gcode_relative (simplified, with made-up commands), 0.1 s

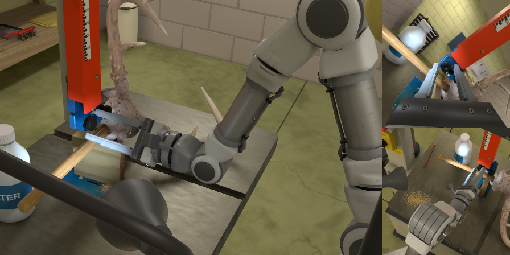R 453 338 170, 75 66 0, 46 -52 72, 39. Camera -325 532 660, 76 -39 -52, -41 -91 8

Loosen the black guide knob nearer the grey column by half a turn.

G91 G1 X0.4 Y0.1 Z0.0 A0.0 B0.0 C0.0 S0.2
